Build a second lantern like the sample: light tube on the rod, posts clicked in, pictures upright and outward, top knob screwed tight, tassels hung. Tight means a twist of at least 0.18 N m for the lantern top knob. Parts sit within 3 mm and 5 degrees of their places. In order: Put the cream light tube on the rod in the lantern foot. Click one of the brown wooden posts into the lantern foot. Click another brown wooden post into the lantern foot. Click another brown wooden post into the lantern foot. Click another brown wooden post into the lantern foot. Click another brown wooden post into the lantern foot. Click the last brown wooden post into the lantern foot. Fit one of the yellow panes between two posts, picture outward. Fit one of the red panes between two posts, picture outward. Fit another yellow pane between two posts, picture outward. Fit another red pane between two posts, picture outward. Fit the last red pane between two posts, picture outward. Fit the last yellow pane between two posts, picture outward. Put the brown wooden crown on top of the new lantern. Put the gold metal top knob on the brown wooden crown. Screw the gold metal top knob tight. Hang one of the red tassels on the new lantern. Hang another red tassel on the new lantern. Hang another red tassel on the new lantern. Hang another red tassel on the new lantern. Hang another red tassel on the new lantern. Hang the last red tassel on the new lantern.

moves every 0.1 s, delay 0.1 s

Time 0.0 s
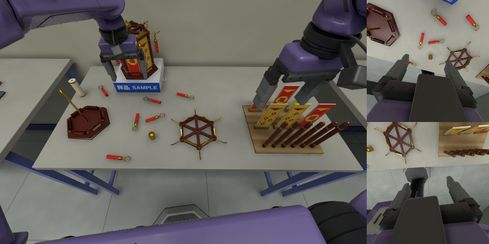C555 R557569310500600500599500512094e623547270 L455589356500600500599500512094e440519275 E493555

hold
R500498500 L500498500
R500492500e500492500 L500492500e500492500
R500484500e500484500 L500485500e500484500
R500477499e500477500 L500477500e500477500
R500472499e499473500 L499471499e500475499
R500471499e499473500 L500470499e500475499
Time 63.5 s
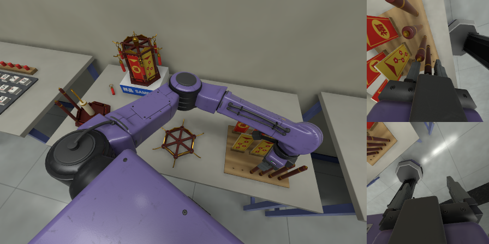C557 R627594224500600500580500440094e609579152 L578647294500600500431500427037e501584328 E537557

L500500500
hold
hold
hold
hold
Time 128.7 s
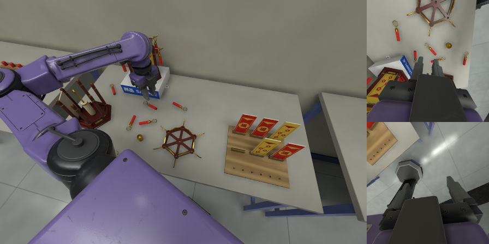C557 R627595224500600500580500440094e609580152 L469624359500600500437500422026e395571314 E537557

L575505491500490500500
L574505491500491500500
L574506490500491500500e559518538
L574505490501491499500
L574506490500491499500
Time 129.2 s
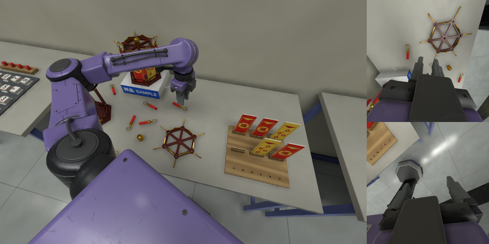C557 R627595224500600500580500440094e609580152 L504627354499600500450499414026e419579336 E537557

L574506490500491499500
L574506490500491499500e571505514
L574506490501491499500e571505507
L573506490501491499500e571506500
L573505490501491499500e570501494
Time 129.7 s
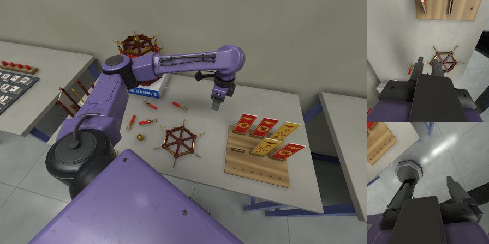C557 R627594224500600500580500440094e609580152 L539629349499600500463499407026e452582345 E537557

L570506489500491499500e569500488
L566505490501491499500e566501482
L555505492501493499500
L542504495501495499500
L523503498
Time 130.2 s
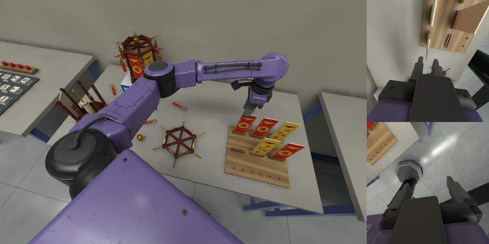C557 R627595224500600500580500440094e609580152 L569632344499600500475499403026e483583339 E537557

hold
hold
hold
L500500501
L501501501
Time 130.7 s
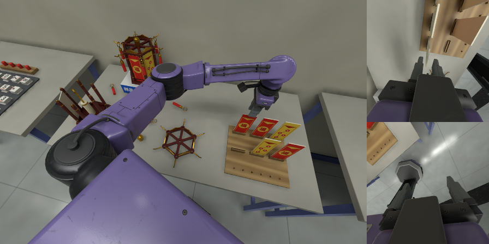C557 R627595224500600500580500440094e609580152 L573632344500600500476500403026e490582336 E537557

L500508501
L499516501500499500500
L499524501
L500527501e500516497
L500525500
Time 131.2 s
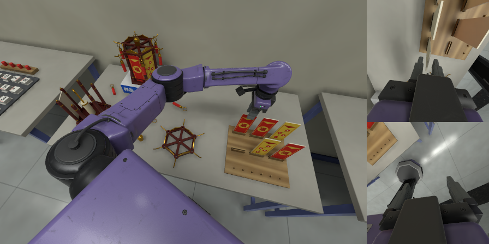C557 R627595224500600500580500440094e609580152 L573639344500600500477500403026e489584336 E537557

L500520500
L500512500
L499505500500500500475
hold
hold
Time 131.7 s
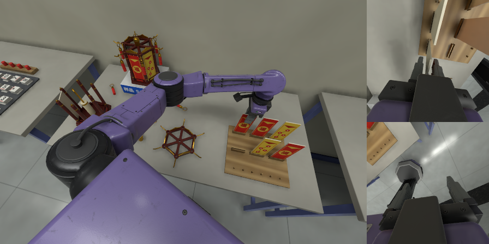C557 R627595224500600500580500440094e609580152 L573645344500600500477500403008e489589335 E537557

hold
L500498500
L500489500
L499479500
L493477502500497500500
L485481504500493500500e485492509
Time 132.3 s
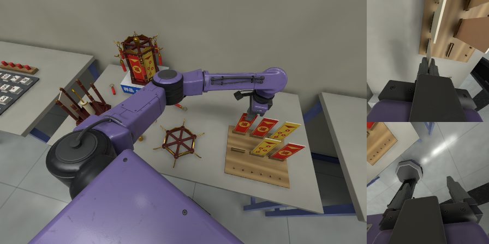C557 R627595224500600500580500440094e609580152 L573640345500600500477500403008e488585336 E537557

L470486508500487500500e470497514
L455488513500482500500
L441492517499478500500
L433495518499476500500e435493516
L429498518499476501500e431496510
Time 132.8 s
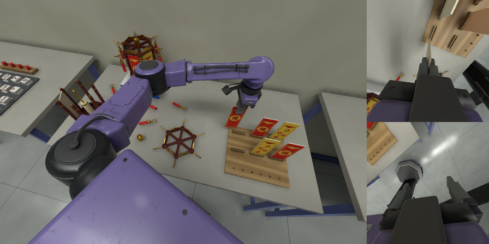C557 R627595224500600500580500440094e609580152 L557635349501600501499501400008e473583343 E537557

L428499518499477501500e432495504
L428499518499477501500e433494498
L428499518499477501500e434494492
L427500518499476501500e435494486
L427500518500476501500e438493481
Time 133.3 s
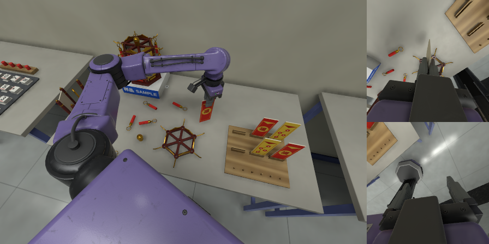C557 R627595224500600500580500440094e609580152 L524634357501600500536500407008e441581344 E537557

L427500517500477501500
L428500516500477501500
L428500515500477501500
L427500515500476500500
L427501514499476500500
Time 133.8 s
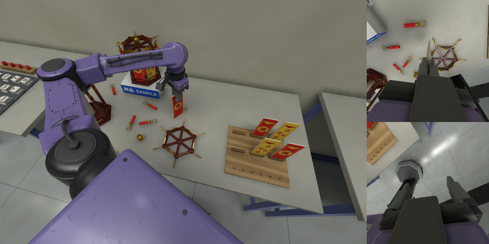C557 R627595224500600500580500440094e609580152 L491634365500600501568500427008e413577332 E537557

L427501514499476500500
L427501513500476501500
L428500513500476501500
L428501512500477501500e477491464
L428501511500477501500
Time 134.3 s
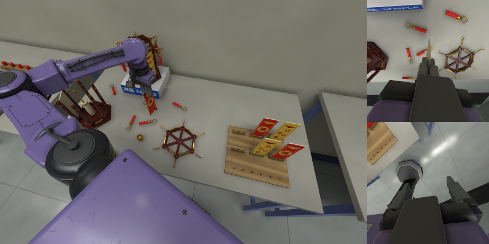C557 R627595224500600500580500440094e609580152 L456634371500600500591500459008e395573314 E537557

L427501511500476501500
L427501510500476500500
L428501510500476500500
L429501510500477500500
L436501508500479501500
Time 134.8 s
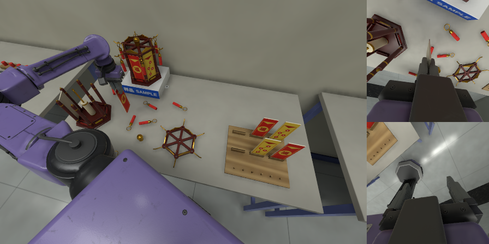C557 R627595224500600500580500440094e609580152 L422635377501600500600499497008e388570300 E537557

L445502506500482501500
L457504503500488501500
L468506500
L482505498
hold
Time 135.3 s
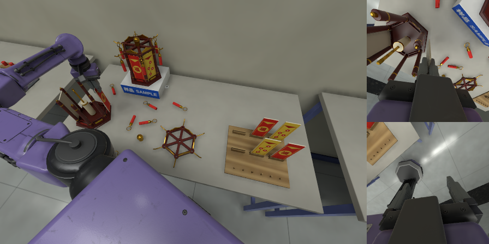C557 R627595224500600500580500440094e609580152 L397636379500600500598500521008e386570297 E537557

hold
hold
hold
hold
L493500499500499500500
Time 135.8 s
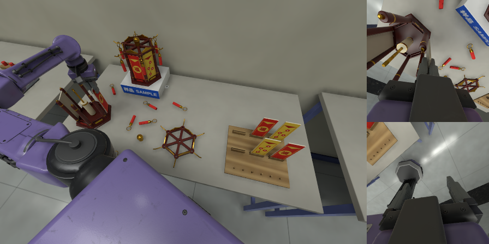C557 R627595224500600500580500440094e609580152 L396637378500600500598500521008e386570296 E537557

L487500498
L487500498
L492501498
L497503499
L499504500
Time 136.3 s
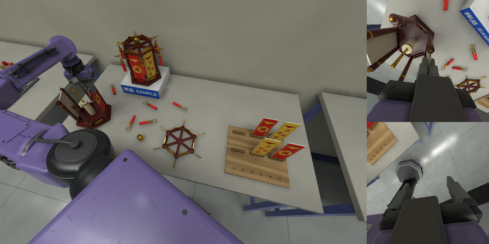C557 R627595224500600500580500440094e609580152 L391637378500600500597500522008e386570295 E537557

L501505500
L500506500
L500508500
L500510500
L500510500
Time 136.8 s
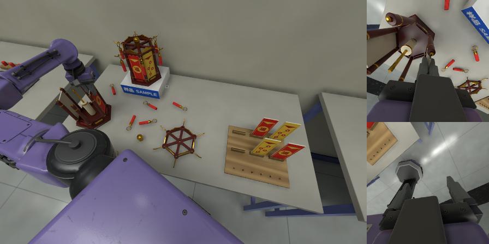C557 R627595224500600500580500440094e609580152 L391640378500600500597500522008e386570296 E537557

L500509500
L500505500
hold
hold
hold
L500500500500500500510
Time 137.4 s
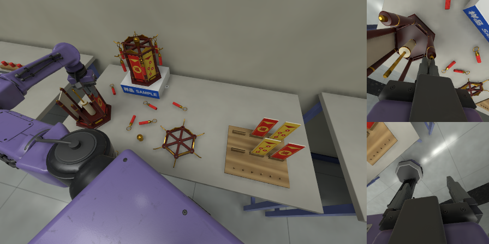C557 R627595224500600500580500440094e609580152 L391643378500600500597500522008e386571296 E537557

L500500500500500500505
hold
hold
L500499500500501500500
L500497500500505500500
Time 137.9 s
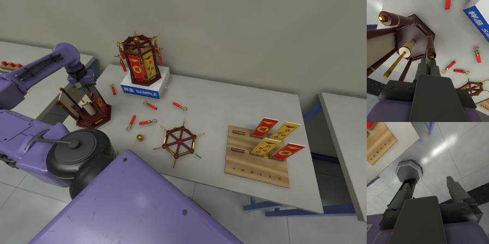C557 R627595224500600500580500440094e609580152 L391643378500600500598500522013e386571296 E537557

L500494500500510500500
L500490500500509500500
L500487500500506500500
L500485500
L500484500
